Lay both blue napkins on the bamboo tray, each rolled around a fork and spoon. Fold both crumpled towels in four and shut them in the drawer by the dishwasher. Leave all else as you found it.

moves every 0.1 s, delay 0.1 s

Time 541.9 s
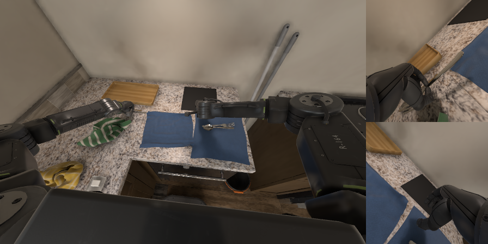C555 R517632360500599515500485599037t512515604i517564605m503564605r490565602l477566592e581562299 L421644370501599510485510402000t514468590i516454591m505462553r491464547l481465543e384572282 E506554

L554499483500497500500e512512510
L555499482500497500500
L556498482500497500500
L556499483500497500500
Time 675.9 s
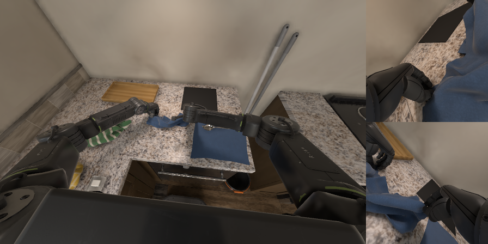C555 R501639361500599515495485599000t514543600i517551606m504546604r490543602l477544592e569583297 L453654375502600504456504410006t514471604i518452605m503452605r490451602l477450592e403588293 E506554

L493501508
L493500508t498501501
L493500508t498500501
L493500508t497500500
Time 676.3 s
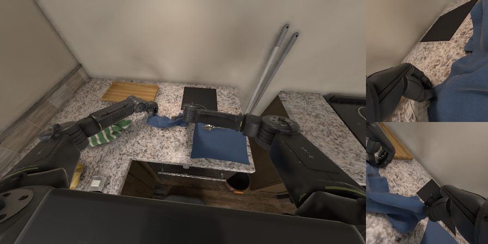C555 R501639361500599515495485599000t514543600i517551606m504546604r490543602l477544592e569583297 L451654378502600504456504410007t514471605i518452605m503452605r490451602l477450592e404587294 E506554

L493501508
L494500508t498500500
L494500507t498500500
L495500506
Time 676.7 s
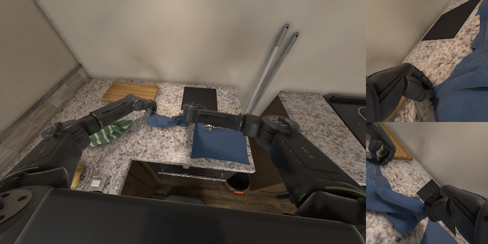C555 R501639361500599515495485599000t514543600i517551606m504546604r490543602l477544592e569583297 L448654381502600504457504410006t513470605i518452605m503452605r490451602l477450592e405587295 E506554

L496500505
L497500503
hold
Lt500500499
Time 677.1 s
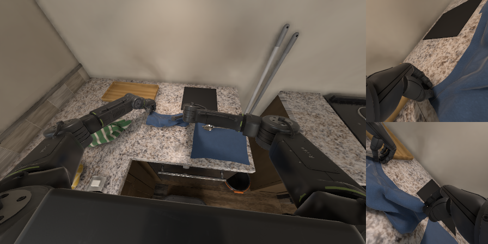C555 R501639361500599515495485599000t514543600i517551606m504546604r490543602l477544592e569583297 L447654383502600504457504410006t512470605i518452605m503452605r490451602l477450592e406586296 E506554

hold
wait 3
L502494498i500499500m500499500r500499500l500499500
L502489498t501503501i500497500m500497500r500497500l500497500
L502485498
